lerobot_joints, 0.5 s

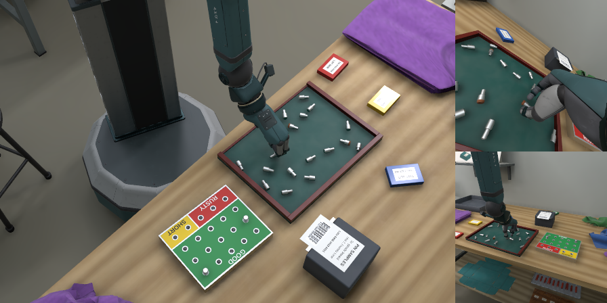R joints -22 72 101 -31 12, 548 219 38, -3 12 -99, 98 22 0, 10, tips 15 29 124, 15 65 125, 6 44 74. Torso joints 840. Camera 1164 -145 1133, -50 19 -84, 38 93 -1
{"j1.pos": -21.8, "j2.pos": 72.4, "j3.pos": 100.6, "j4.pos": -30.6, "j5.pos": 11.7, "grip.pos": 11, "thumb_x.pos": 15.4, "thumb_y.pos": 28.9, "thumb_z.pos": 124.2, "index_x.pos": 15.2, "index_y.pos": 64.6, "index_z.pos": 125.1, "middle_x.pos": 6.4, "middle_y.pos": 43.6, "middle_z.pos": 74.2, "t1.pos": 839.6}

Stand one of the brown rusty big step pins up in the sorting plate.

{"j1.pos": -21.7, "j2.pos": 74.8, "j3.pos": 97.4, "j4.pos": -29.9, "j5.pos": 11.6, "grip.pos": 11, "thumb_x.pos": 15.3, "thumb_y.pos": 29.1, "thumb_z.pos": 124.2, "index_x.pos": 15.1, "index_y.pos": 64.4, "index_z.pos": 125.0, "middle_x.pos": 6.3, "middle_y.pos": 43.7, "middle_z.pos": 73.8, "t1.pos": 839.6}
